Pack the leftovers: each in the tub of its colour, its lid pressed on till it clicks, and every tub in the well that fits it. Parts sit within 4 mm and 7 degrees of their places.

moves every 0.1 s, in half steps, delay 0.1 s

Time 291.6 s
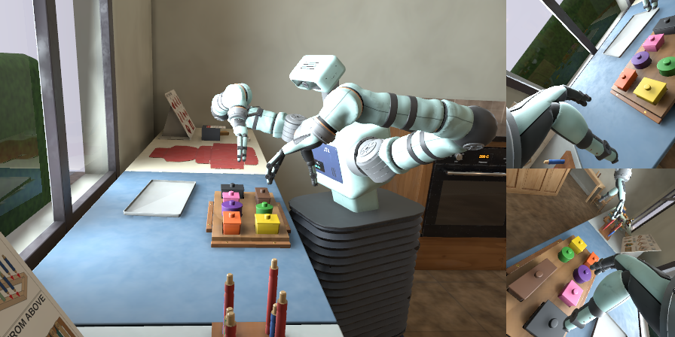C515 R499572540499600500507500400081t513490603i520589604m505589605e477546632 L529564451500600500599500489081t512510603i520411604m505410605e625530450

done
